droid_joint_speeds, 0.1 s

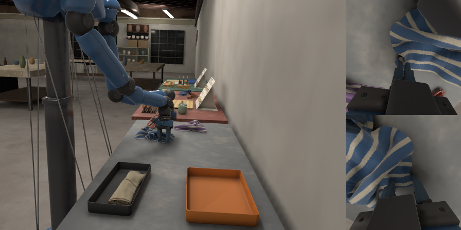R joints -53 35 40 0 -75 -10, 399 214 814, 0 0 -100, 89 -45 0, 43. L joints 22 0 94 0 -94 -106, 415 348 834, 0 0 -100, -100 -10 0, 6. Torso joints 768. Base. Camera 523 -1439 1342, -4 97 -22, 100 5 4

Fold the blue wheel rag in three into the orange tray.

[-0.01, -0.03, 0.06, 0.00, -0.03, 0.00, 0.60, 0.00, 0.00, 0.00, 0.00, 0.00, 0.00, 0.94, 0.000, 0.000, 0.000, 0.00]
